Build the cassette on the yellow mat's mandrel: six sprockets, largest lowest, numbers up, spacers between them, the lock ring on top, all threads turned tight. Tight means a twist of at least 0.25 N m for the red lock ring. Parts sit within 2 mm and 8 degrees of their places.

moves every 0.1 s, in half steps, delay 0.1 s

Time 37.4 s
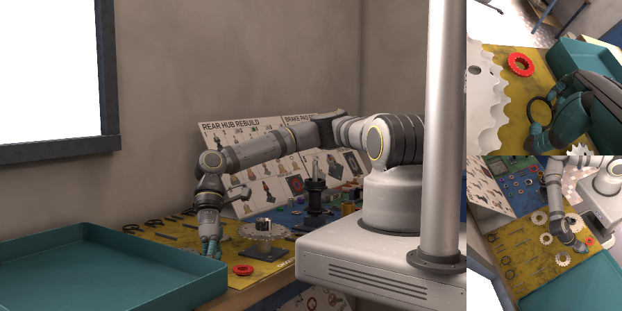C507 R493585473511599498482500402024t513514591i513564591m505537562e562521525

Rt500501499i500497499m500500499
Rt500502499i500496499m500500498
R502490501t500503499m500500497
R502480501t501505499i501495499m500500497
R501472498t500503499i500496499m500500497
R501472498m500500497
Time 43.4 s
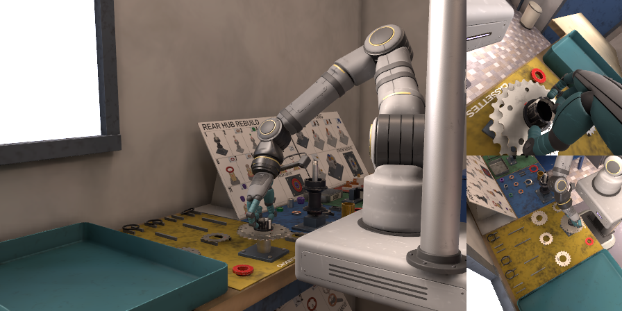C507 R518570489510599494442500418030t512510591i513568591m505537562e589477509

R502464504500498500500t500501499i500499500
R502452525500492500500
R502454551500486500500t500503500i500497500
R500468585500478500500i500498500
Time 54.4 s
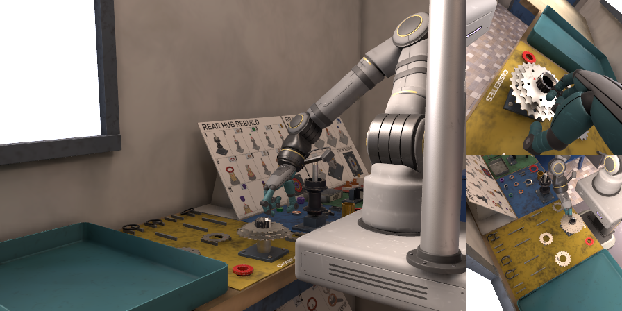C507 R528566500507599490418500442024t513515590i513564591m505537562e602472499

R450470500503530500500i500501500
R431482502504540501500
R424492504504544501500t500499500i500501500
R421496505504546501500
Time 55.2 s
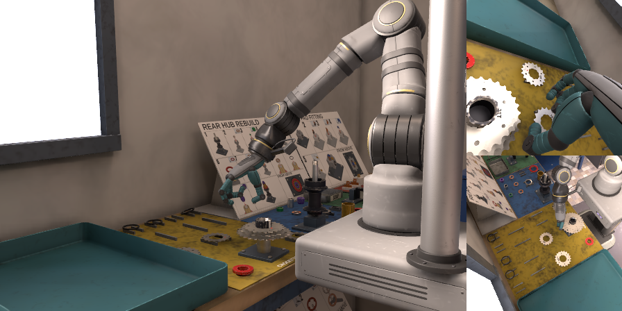C507 R506561501504600491402502483026t514513590i513566591m505537562e589465494

R425506518503548503500i499501500
R427510528503548503500t499499500
R428512534504548501500i500501500
R430514538504546501500
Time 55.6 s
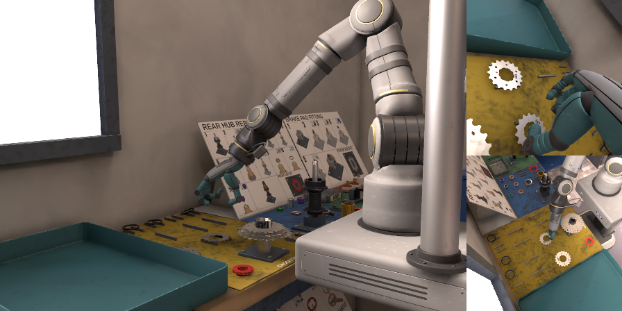C507 R493563504501600492401502510028t513512590i513567591m505537562e577464491

R431514539503546503500
R433516540503548503500
R433516540503548503500
R432516542504548501500
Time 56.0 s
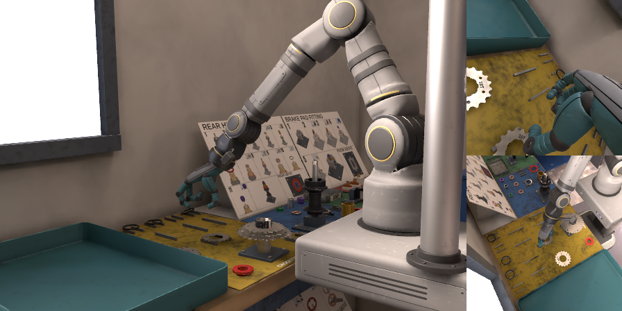C507 R481566511499600492407502537028t513511590i513567591m505537562e562464487

R432514542504546501500t500499500i500501500
R433514543504546501500
R433514543505546504500
R432514542505548504500
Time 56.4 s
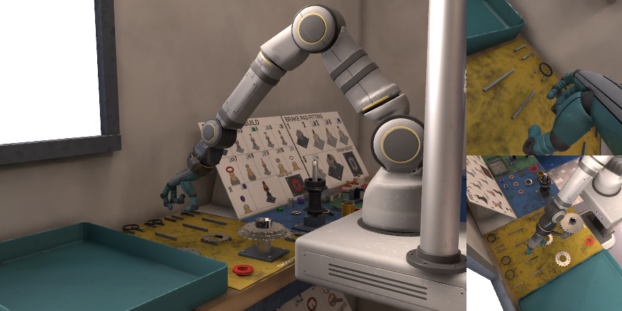C507 R469569518497600493421502561029t513511591i513568591m505537562e545469477

R432514542503548503500
R432514542503546503500
R432514542503546503500t500499500i500501500
R433516540502546504500
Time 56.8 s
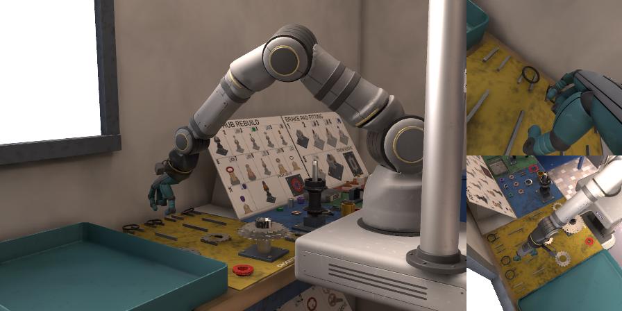C507 R457571525494600495441501580029t513511591i513568591m505537562e530481466

R431516539502546504500
R434520539500546503500
R435522537500546503500
R445526532500540503500
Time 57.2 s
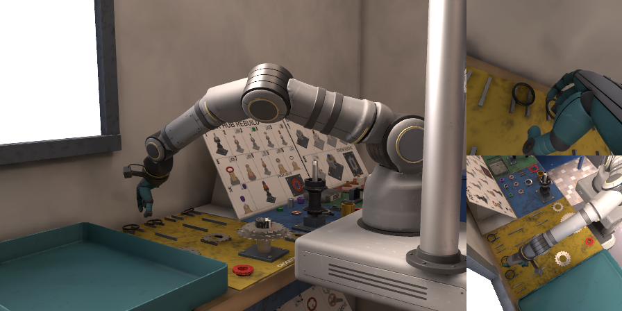C507 R444574532492600497465500594031t513510591i513569591m505537562e519499463

R456524526500534503500
R474518515
R489508507500510503500
hold
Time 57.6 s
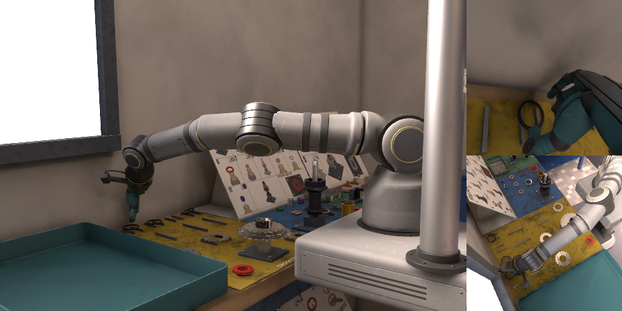C507 R437578536490600498483500598031t513510591i513569591m505537562e516516472

hold
hold
R502510501
R500522500
R502528501
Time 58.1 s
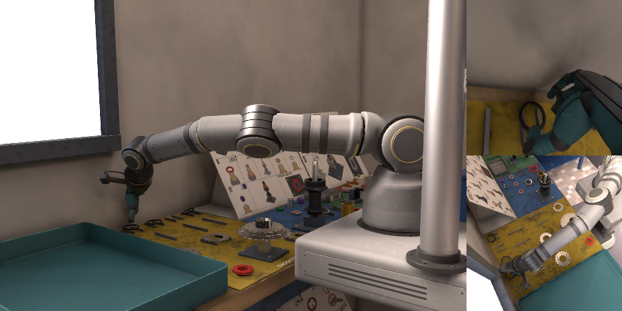C507 R437579536490599498483500599031t513510591i513569591m505537562e516518473

R501524498
R503516500
hold
hold
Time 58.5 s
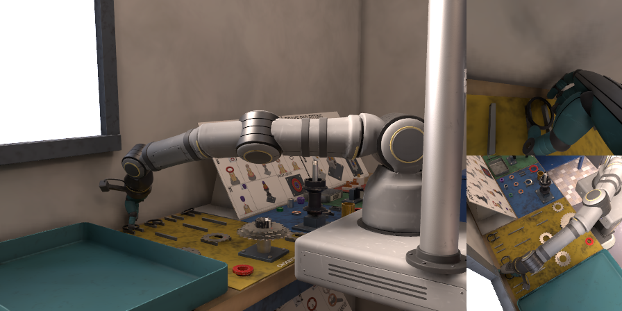C507 R437583536490599498483500599031t513510591i513569591m505537562e516521474

Rt500502500i500497500
Rt501505500i500495501
hold
Rt501505500i501495500
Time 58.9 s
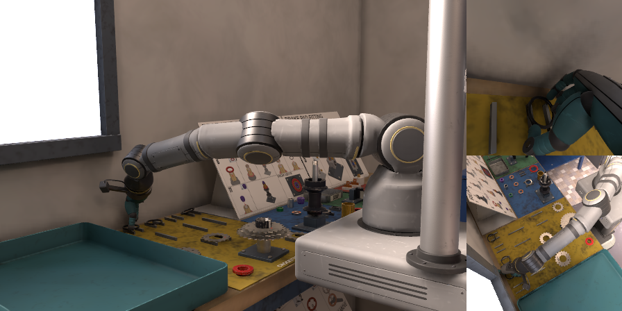C507 R436584536490599498483500599027t513512591i513565592m505537562e516521474

Ri501495500
Rt500499500i500499500
Rt499502500i500497499m500500499
Rt499503499i500496498m500500497
R503498500t500505499
R503490500m500500497
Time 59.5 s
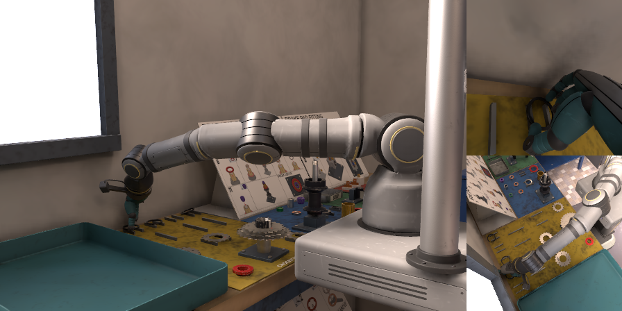C507 R436584536490599498483500599024t513513591i513563591m505537561e516521474

R503480500m500500497
R503472500i501495499
R503470500t500502499i501496499m500500497
R503478500
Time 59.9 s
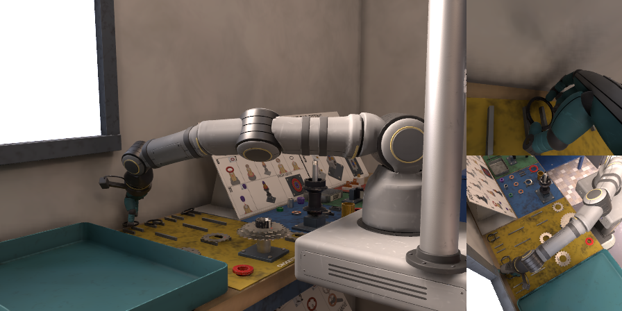C507 R436581536489599498483500599024t513514591i514564591m505537557e516519473

Ri500496499m500500499
hold
hold
R522490489501486498500
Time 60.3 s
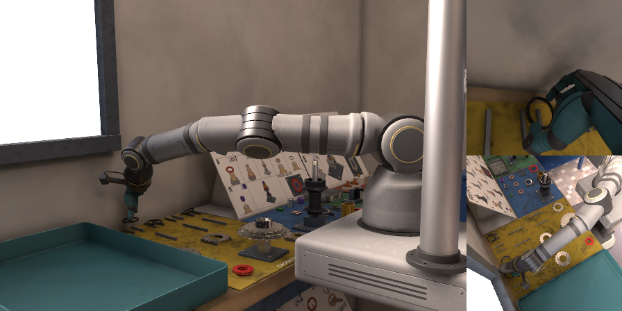C507 R436579536490599498483500599024t514514591i513564591m505537556e516518473

R543484479501470498500
R559480466503458497500e513398428
R569480461503454497500t500503499i501495499e528390448
R570482459501454496500t500504499m500500499e537394474
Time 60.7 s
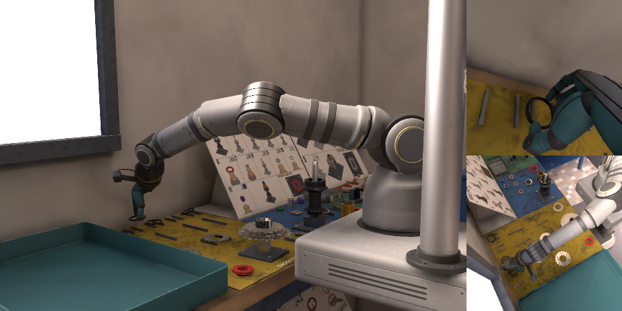C507 R443576533491600498467499594024t514514591i513564591m505537556e517507465

R572482461501452496500i501494498m500500498
R572482461501452496500t500505499i501493498
R570480462501452496500t500506499m500501498
R569480461499452494500
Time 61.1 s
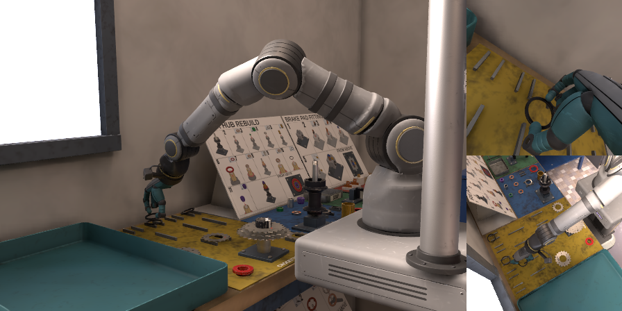C507 R455573526493600497442499581024t514514591i514563592m505537554e525488463

R567480460499452494500
R566478461498452496500
R567476462498452496500
R566476464497452497500
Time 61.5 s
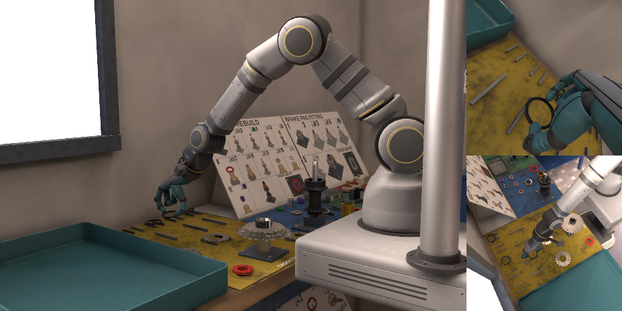C507 R466570519497600495421500562024t514514591i514563592m505538553e538474472

R566476464497450497500
R566478464497450497500
R566478464497452497500
R567478462496452499500
